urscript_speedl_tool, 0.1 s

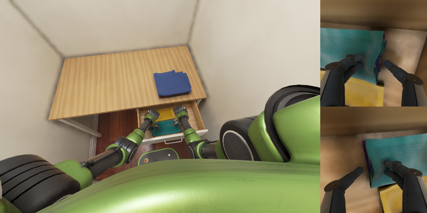R 168 1019 312, -20 96 -19, -97 -22 -12, 46, tips 0 -32 145, 12 31 147, -12 31 147. L -61 1019 275, 25 96 -12, -95 22 -20, 46, tips 0 32 145, 12 -31 147, -12 -31 146. Base. Head -12 64. Camera 1712, 0 90 44, 100 0 0

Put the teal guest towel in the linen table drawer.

speedl(in_tool([0.009, -0.004, -0.002, 0.00, 0.00, 0.00]), a=5) # right
rq_move(162) # right
set_thumb([0.000, 0.000, 0.000]) # right
set_index([0.000, 0.000, 0.000]) # right
set_middle([0.000, 0.000, 0.000]) # right
speedl(in_tool([0.000, 0.000, 0.000, 0.00, 0.00, 0.00]), a=5) # left
rq_move(161) # left
set_thumb([0.000, 0.000, 0.000]) # left
set_index([0.000, 0.000, 0.000]) # left
set_middle([0.000, 0.000, 0.000]) # left
set_base([0.000, 0.000, 0.00])
set_head([0.00, 0.00])
